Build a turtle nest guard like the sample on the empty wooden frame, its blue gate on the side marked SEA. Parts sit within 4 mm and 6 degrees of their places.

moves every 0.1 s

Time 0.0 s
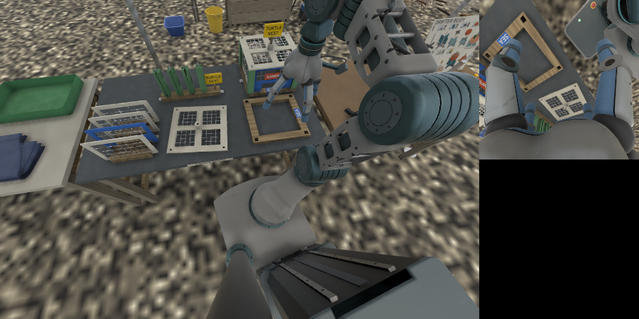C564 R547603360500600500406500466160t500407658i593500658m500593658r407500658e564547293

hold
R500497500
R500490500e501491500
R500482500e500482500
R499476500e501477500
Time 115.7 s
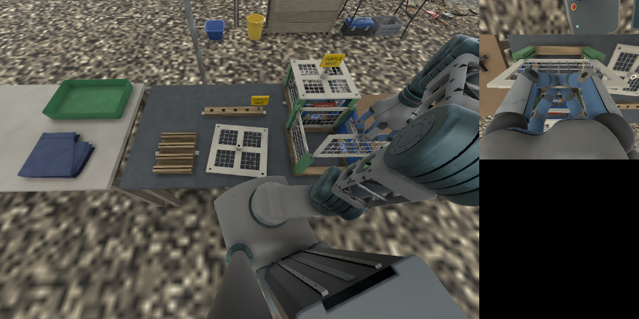C564 R612618331500600500429500570007t500486656i513500656m500512657r488500656e567546275

R500509500i463499471m502463471r536499471
R500513499i463499471m502463471r536499471
R500520499i463499471m502463471r536499471
R500528499i463499471m502463470r536499471
R500534500i463499471m502463470r536499471
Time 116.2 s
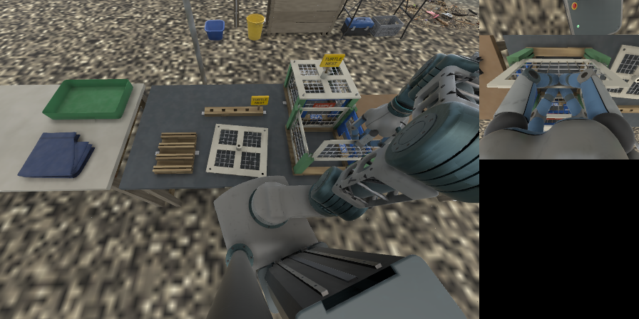C564 R612628331500600500429500570007t500486656i513500656m500512657r488500656e568546276

R500536500i463499471m502463471r536499471
R500536499i463499471m502463471r536499471
R499537499t501522486i463499471m502463471r536499471
R499537499t501522486i463499471m502463470r536499471
R500533499t501522486i463499471m502463470r536499471
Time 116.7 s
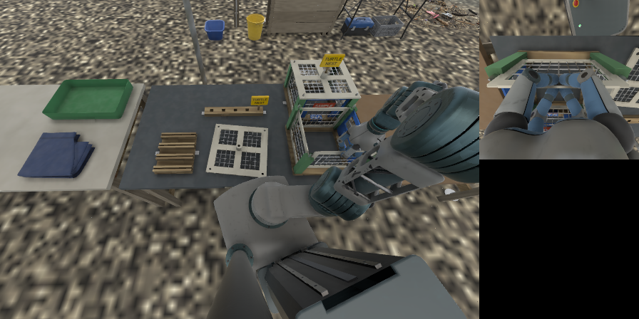C564 R612648330500600499429500570007t500486656i513500656m500512657r488500656e573546282

R500525499t501522486i463499471m502463471r536499471
R500517499t501522486i463499471m502463471r536499471e509502505
R500511500t501522486i463499470m502463470r536499471
R500506500t501522486i463499470m502463470r536499471
Rt501522486i463499470m502463470r536499471
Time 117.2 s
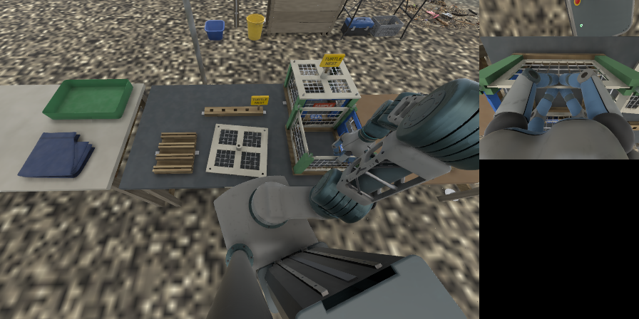C564 R612657330500600500429500570007t500486656i513500656m500512656r488500656e577547286

Rt501522486i463499471m502463471r536499471
Rt501522486i463499471m502463471r536499471
Rt501522486i463499470m502463470r536499471
R500500500t501522486i463499470m502463470r536499471
Rt501522486i463499470m502463470r536499471
Rt501522486i463499470m502463470r536499471
Rt501522486i463499470m502463470r536498471
Rt501522486i463499470m502463471r536498471
Rt501522486i463498470m502463471r536498471
Rt501522486i463498470m502463471r536498471
Rt501522486i463498470m502463471r536498471
Rt500516491i472499481m502473481r527499481
Rt500505498i491500496m501491496r508500496
R500501500t500499500i501500500m500501500r499500500
Rt500497500i503500500m500503500r497500500
Rt500495500i505500500m500506500r494500500
Rt500492500i508500500m500510500r490500500
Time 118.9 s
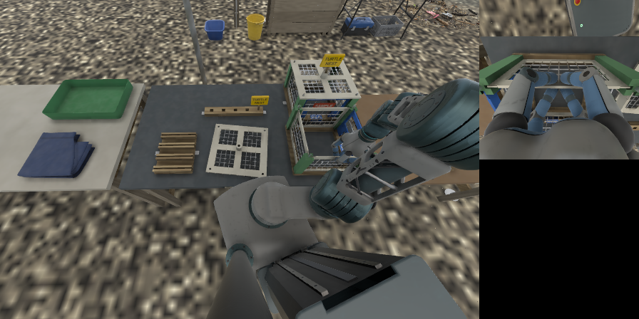C564 R612658330500600500429500570016t500482656i518500657m500517657r483500657e578547286

Rt500491501i509500500m500510500r490500500
Rt500496501i505500500m500506500r494500500
Ri502500501m500502501r498500501
hold
Rm500499500
Rr501500500
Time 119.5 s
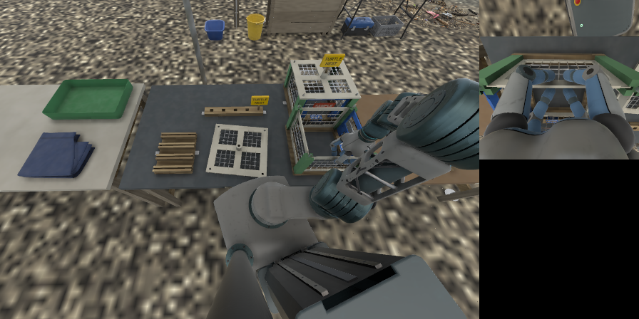C564 R612658330500600500429500570029t500476657i524500658m500524658r476500658e578547286

R500498500
R499491500
R498481500
R495470503500501500500
R487466508t500493500i507500500m500508500r493500500
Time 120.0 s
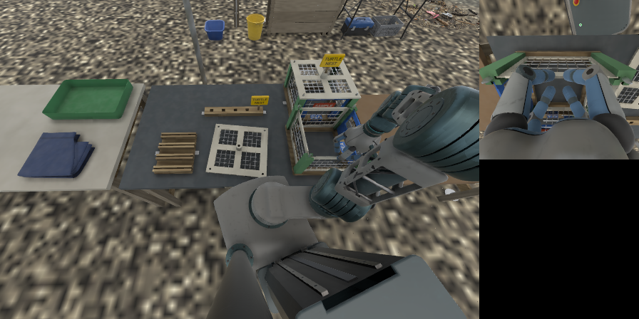C564 R610648331501600500429500571028t500476657i524500658m500524657r476500658e574546282

R471476518500501501500t500489500i511500500m500511500r489500500
R457488528
R448496533500501500500
R445500533500502500500i502500500
R444502532500502501500
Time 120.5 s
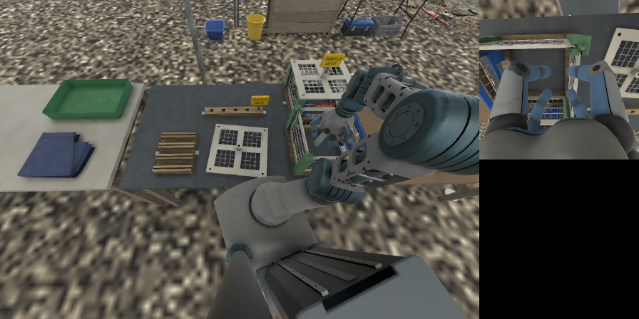C564 R589643345501600500431500572050t500465657i534500658m500534657r466500658e568546283

R443504531500502501500
R442507529
R441510524500501501500
R441514520500502501500
R441518517
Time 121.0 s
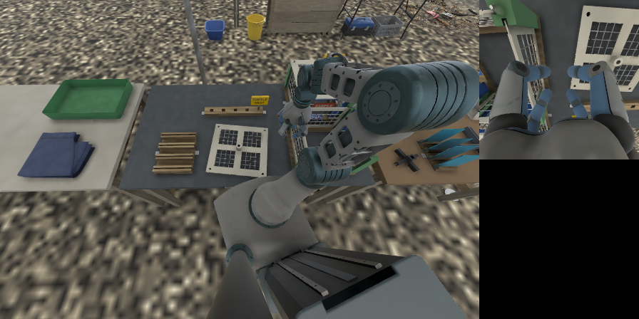C564 R554649360501600500434501575050t500465657i534500658m500534657r465500658e565546298

R441521512500502501500e488500537
R441524508e484502538
R443527505501502501500
R442529504
R442529503500501501500
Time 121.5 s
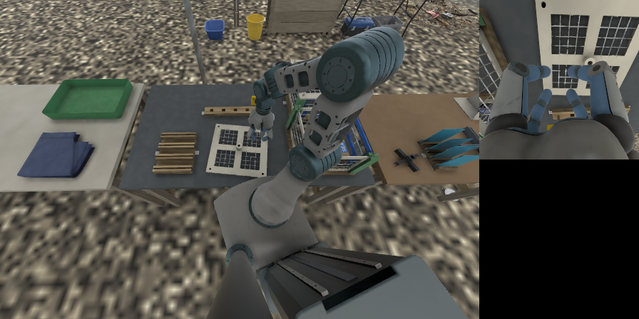C564 R522663364501600500436501577050t500465657i534500658m500534657r465500658e553547318

R445528503500502501500
R451527503
R460526502
R476526501
R490527501
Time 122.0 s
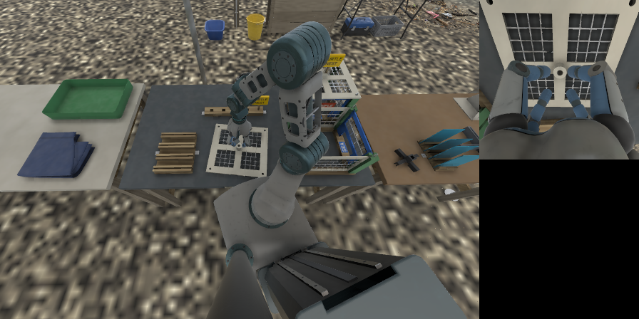C564 R502677365500600499437501578050t500465657i534500658m500534657r465500658e532553334

R498521501
R500513501
R501507500
R501504500
hold
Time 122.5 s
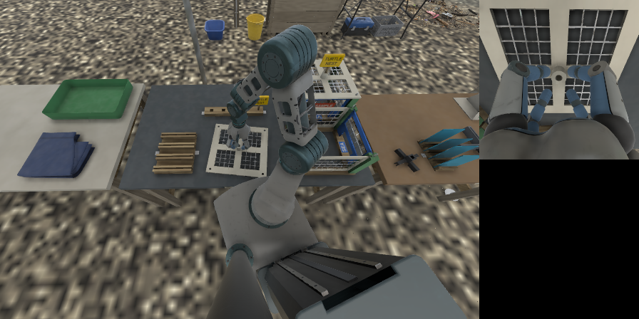C564 R501683365500600500437500578050t500465657i534500658m500534657r465500658e527556339

R500501500500501500500
hold
hold
hold
R500506500
R500512501
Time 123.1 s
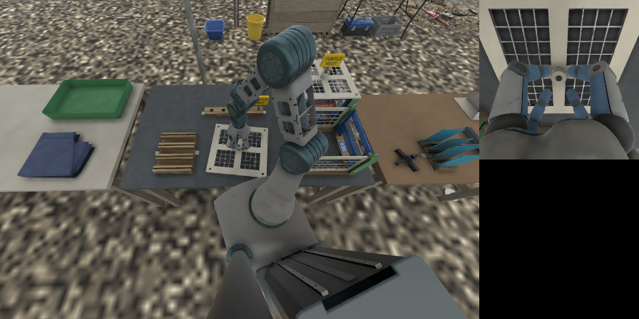C564 R501684365500600500438500578050t500465657i534500658m500534657r465500658e526556340

R500516501
R501518501t500505500i493500500m500494500r507500500e493511509
R501516500t500512500i487500500m500488500r513500500e493511508
R501512500m500488500e495508506
R499507500t500503499i494500498m500495498r506500498
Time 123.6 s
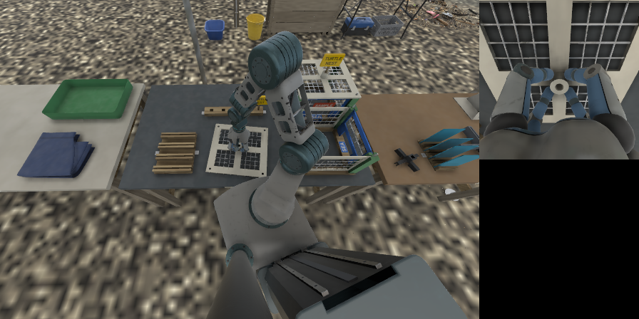C564 R502692365500600500438500578036t500473657i527500658m500527658r473500658e522561344

R500502500t500511495i481500491m500482492r519500491
Rt500519490i470500482m500471483r530500482
Rt500525486i462500474m500463476r538500474
Ri462500474m500463476r538500474
Rt500524486i462500474m500463475r538500474
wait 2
R500491500
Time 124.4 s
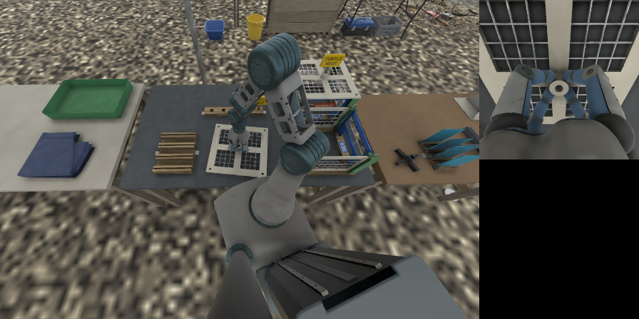C564 R502693365500600500438500578026t500477656i522500656m500522656r477500656e522562344

R500481501
R502470504
R506460508
R512455516
R518455524
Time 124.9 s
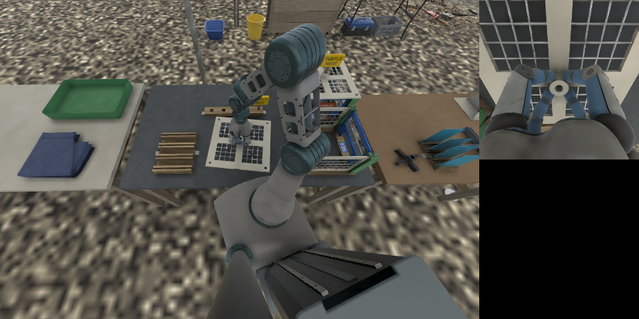C564 R504677369500600500438500578026t500477656i522500656m500522656r477500656e533554337

R522456530
R523456532500499500500
R523457532
R524457531
R527458528501499499500
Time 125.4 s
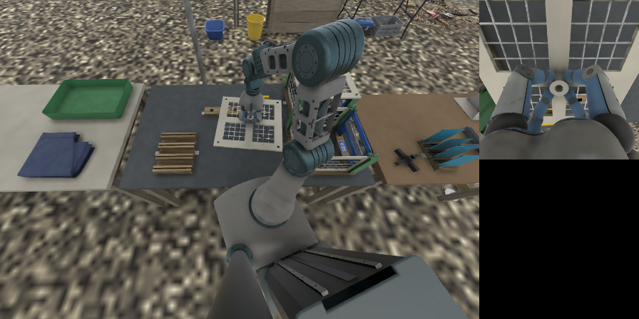C564 R517654385499600499437500578026t500477656i522500656m500522656r477500656e545550331

R531459525
R538462520500499500500
R543466514500499500500
R548472505500499500500
R551478497500498500500
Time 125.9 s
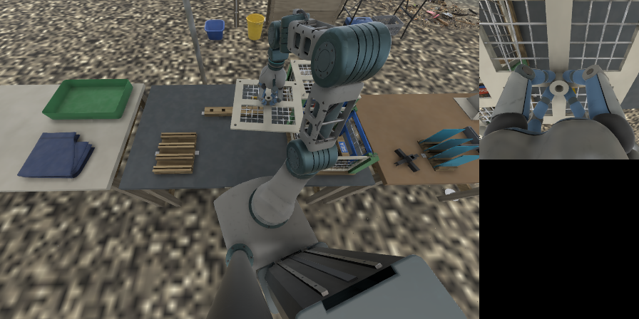C564 R535637394500600500435500576026t500477656i522500656m500522656r477500656e553549327

R554485490e523499482
R554490485500499499500e523499479
R553494480501498499500
R551497477
R552498476500499500500
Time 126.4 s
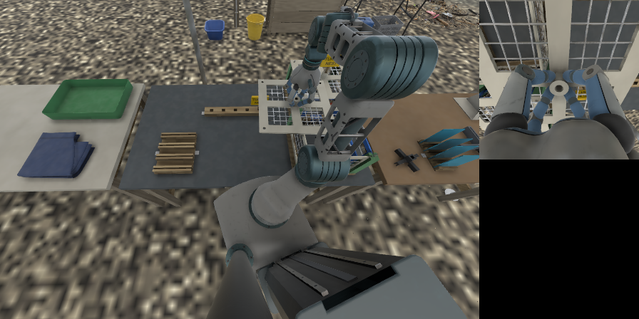C564 R567631386500600501433499574026t500477656i522500656m500522656r477500656e565547316

R553498477499499500500
R552498477499498499500
R551498476500498499500
R552498476
R552499477500499500500
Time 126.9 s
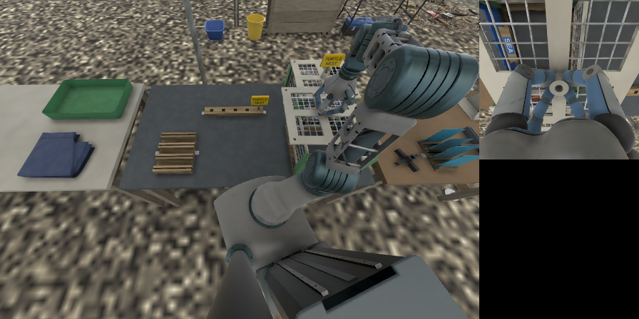C564 R596631373500600500431500572026t500477656i522500656m500522656r477500656e573547307

R546501480
R537504483500499499500
R523512489500499499500
R510520495
R502518499
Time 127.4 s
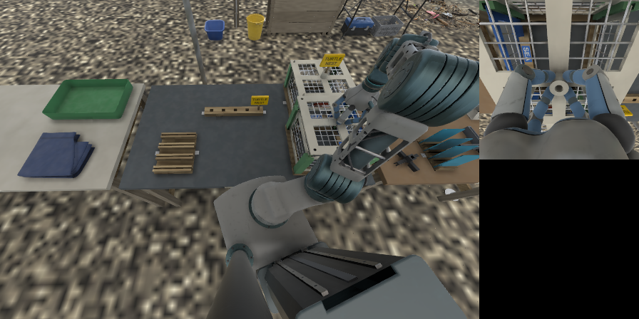C564 R612637365500600500429500571026t500477656i522500656m500522656r477500656e578548306

R499510500
R499504500
R499502500
hold
hold
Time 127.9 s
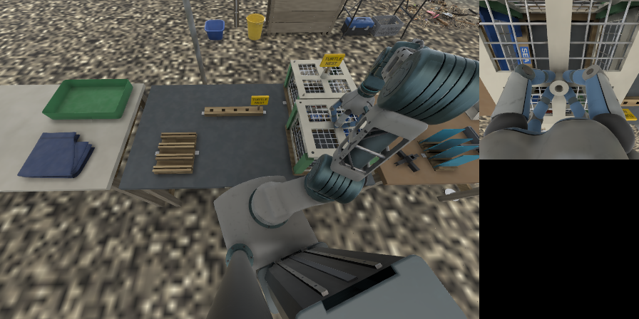C564 R612641365500600500429500571026t500477656i522500656m500522656r477500656e579549307

R500498500
hold
hold
Rt500523487i462499473r538499473
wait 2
R500499499
R500502499500500501500
R499503499
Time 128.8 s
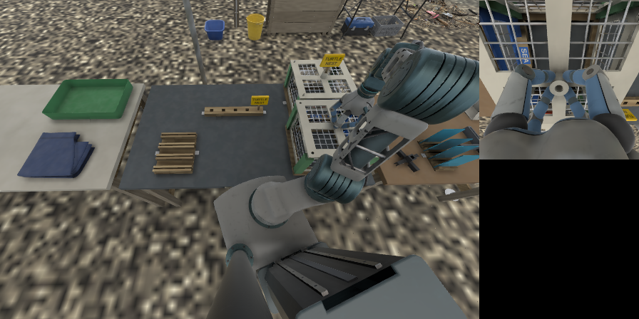C564 R612642365499600500429500571026t500477656i522500656m500522656r477500656e579549307

R499504499501500501500
R499503499
R500503499
R500503500
R500504500
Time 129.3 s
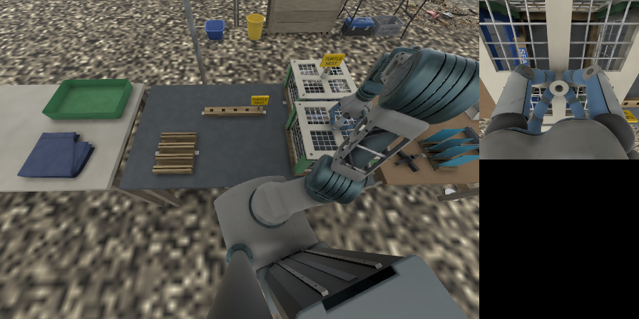C564 R612645365499600501429498571026t500477656i522500656m500522656r477500656e580549307

R500504500i462499474r538499474
R500504500i462499474r538499474
R500503500i462499473r538499473
R499503500i461499473r538499473
R499503500i461499473r538499473
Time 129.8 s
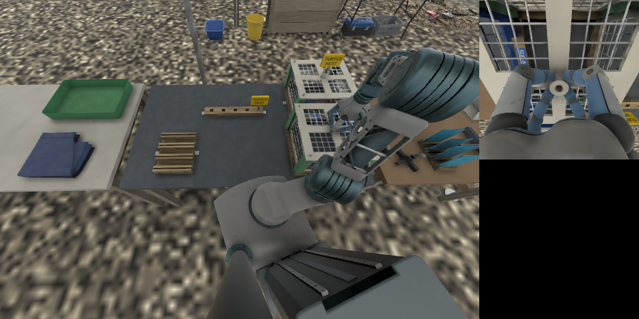C564 R612648365499600501429498571026t500477656i522500656m500522656r478500656e581550309

Ri462499473r538499473
R500500500t500523488i462499474r538499474
Ri462499474r538499474
Ri461499473r538499473
R500498500i461499473r538499473
Ri461499473r538499473
Ri461499473r538499473
Ri461499473r538499473
R500500500t500519491i468499480m500469481r532499480
R500501500t500507497i487499494m500487494r513499494
R500502500t500499500i501500500m500501500r499500500
Rt500497500i503500500m500503500r497500500
Rt500495500i505500500m500505500r495500500
Rt500490500i510500500m500509500r490500500
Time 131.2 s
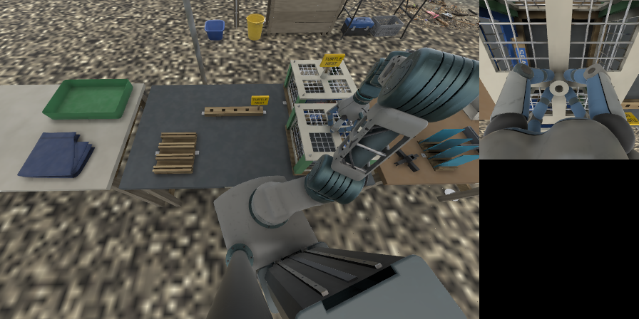C564 R612649365499600501429498571033t500474656i526500657m500526656r474500657e581550309

Rt500491501i510500500m500509500
Rt500495502i506500501m500506501
Rt500499501m500503501
Rr499500501
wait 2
R500499500t500499500
R499492500
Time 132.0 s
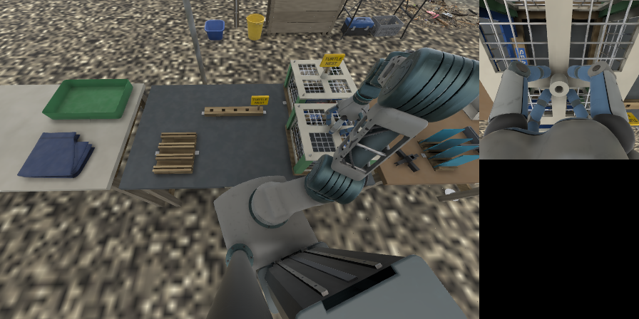C564 R612649365499600501429498571049t500466657i534500658m500534657r465500658e581550309

R499483500
R497472501499500499500
R494465505t500504500i494500500m500495500r506500500
R481470516
R468481527t500505500i494500500m500495500r506500500
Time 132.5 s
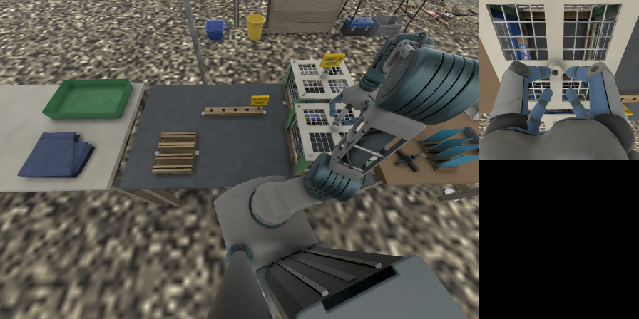C564 R610636367500600500429499571046t500467657i532500658m500532657r468500658e577548307

R457493537t500502500i499500500m500499500r501500500
R452501540t500506498i490500496m500490497r510500496
R451506541t500502500i499500500m500498500r501500500
R452510541t500506498i490500496m500491496r510500496
R452513540t500499501i503500501m500502501r497500501
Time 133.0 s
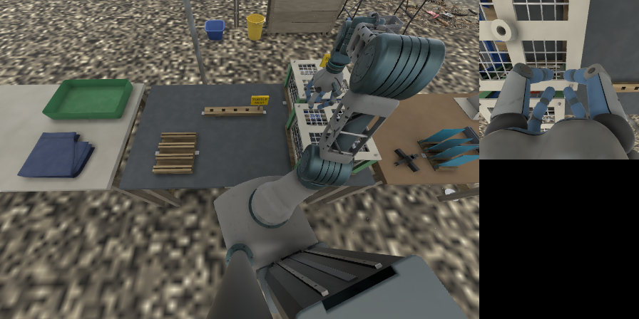C564 R584635389500600500429500571032t500473656i524500656m500525656r475500656e569549322

R452514540t500499501i503500501r497500501
R452514540501499500500m500504502
R453514540e482513537
R453514540e480516538
R453515539e476517538
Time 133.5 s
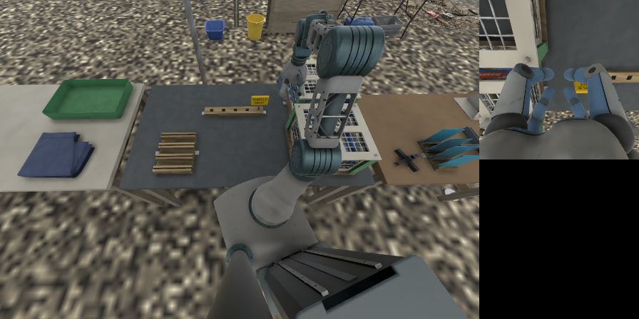C564 R558643411500600500429500570035t500472657i527500657m500527657r473500657e558556343

R452515540e474519539
R453514540
R458514535
R464515530
R477520519
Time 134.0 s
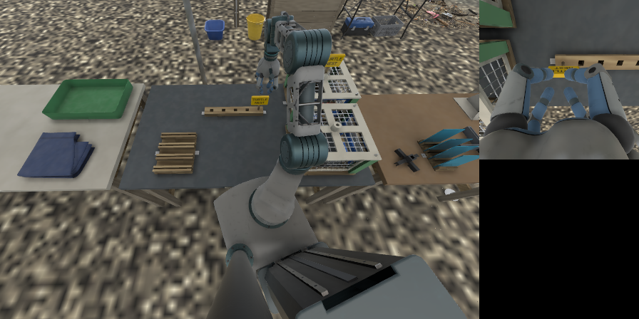C564 R535651431500600499429500570035t500472657i527500657m500527657r473500657e544567362

R490525509
R499521503
R501514500
R501508499
R500505500
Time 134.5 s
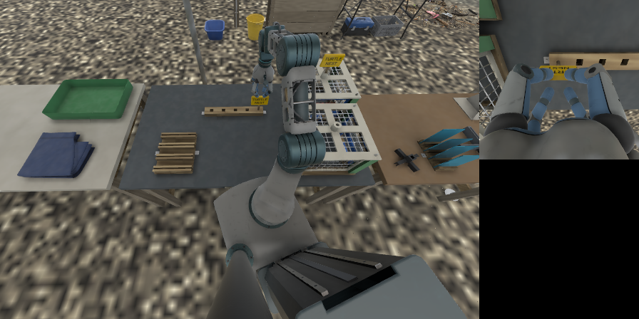C564 R532660433500600500429500570035t500472657i527500657m500527657r473500657e542571366

R500502500
hold
hold
hold
R500505500
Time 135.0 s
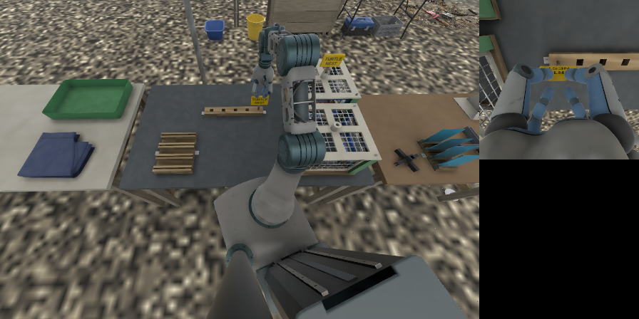C564 R532661433500600500429500570035t500472657i527500657m500527657r473500657e542571366

R501510500
R501514500
R501515500500499500500t500505500i496500500m500496500r504500500
R500513500
R500510500t500505500i496500500m500496500r504500500
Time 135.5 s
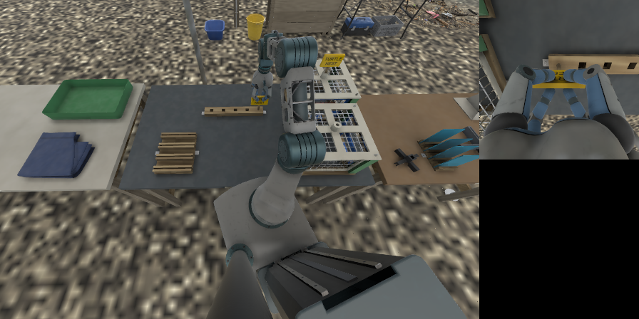C564 R532668433500600500428500569028t500477658i524500657m500524657r476500657e542573368

R500505500t500505500i496500500m500496500r504500500
Rt500505500i496500500m500496500r504500500
Rt500505500i496500500m500496500r504500500
Rt500501500i496500500m500496500r502500500
Rt500502499i499500499m500499499
Rt500512494i484500492m500484492r517500492
